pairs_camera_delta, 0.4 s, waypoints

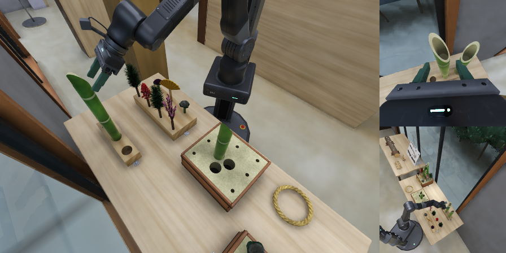R -312 -149 552, -66 68 33, -48 -72 50, 66. Camera 736, 0 -58 -82

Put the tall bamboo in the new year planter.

position x=-38 y=+38 z=+19 rotation rx=-0.3 ry=+0.9 rz=+1.7
